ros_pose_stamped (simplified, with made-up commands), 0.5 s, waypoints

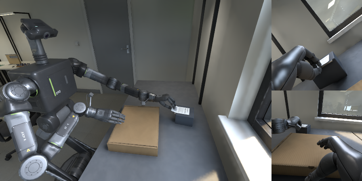R 404 -5 100, 39 52 -76, 92 -25 30, 96, tips 15 -12 123, 21 106 124, 4 107 126, -13 107 122, -28 105 102. L 756 151 86, 71 -13 -69, -68 13 -72, 0, tips 16 -41 124, 22 -55 125, 5 -55 125, -13 -53 122, -27 -52 109. Base. Camera 684 -626 611, -20 87 -45, 98 19 -7
right_pose: {position: {x: 0.4043, y: -0.0051, z: 0.1003}, orientation: {x: -0.716, y: -0.607, z: -0.337, w: 0.074}}
right_gripper: {position: 0.0960}
right_thumb: {thumb_x: 0.0150, thumb_y: -0.0125, thumb_z: 0.1229}
right_index: {index_x: 0.0208, index_y: 0.1059, index_z: 0.1241}
right_middle: {middle_x: 0.0043, middle_y: 0.1067, middle_z: 0.1256}
right_ring: {ring_x: -0.0126, ring_y: 0.1070, ring_z: 0.1215}
right_little: {little_x: -0.0279, little_y: 0.1047, little_z: 0.1020}
left_pose: {position: {x: 0.7563, y: 0.1506, z: 0.0864}, orientation: {x: -0.588, y: 0.707, z: -0.301, w: 0.252}}
left_gripper: {position: 0.0000}
left_thumb: {thumb_x: 0.0156, thumb_y: -0.0408, thumb_z: 0.1238}
left_index: {index_x: 0.0216, index_y: -0.0545, index_z: 0.1254}
left_middle: {middle_x: 0.0045, middle_y: -0.0554, middle_z: 0.1249}
left_ring: {ring_x: -0.0129, ring_y: -0.0530, ring_z: 0.1219}
left_little: {little_x: -0.0272, little_y: -0.0517, little_z: 0.1093}
base: {forward: 0.0000, left: 0.0000, turn_left: 0.000}

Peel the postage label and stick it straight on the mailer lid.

right_pose: {position: {x: 0.4055, y: -0.0056, z: 0.1014}, orientation: {x: -0.716, y: -0.607, z: -0.337, w: 0.074}}
right_thumb: {thumb_x: 0.0153, thumb_y: -0.0118, thumb_z: 0.1237}
right_index: {index_x: 0.0207, index_y: 0.1059, index_z: 0.1237}
right_ring: {ring_x: -0.0129, ring_y: 0.1067, ring_z: 0.1217}
right_little: {little_x: -0.0278, little_y: 0.1049, little_z: 0.1021}
left_pose: {position: {x: 0.7375, y: 0.1538, z: 0.1533}, orientation: {x: -0.590, y: 0.708, z: -0.299, w: 0.249}}
left_thumb: {thumb_x: 0.0170, thumb_y: -0.0507, thumb_z: 0.1204}
left_index: {index_x: 0.0207, index_y: -0.0458, index_z: 0.1221}
left_middle: {middle_x: 0.0040, middle_y: -0.0507, middle_z: 0.1234}
left_ring: {ring_x: -0.0123, ring_y: -0.0494, ring_z: 0.1204}
left_little: {little_x: -0.0271, little_y: -0.0516, little_z: 0.1093}
base: {forward: 0.0000, left: -0.0001, turn_left: 0.000}
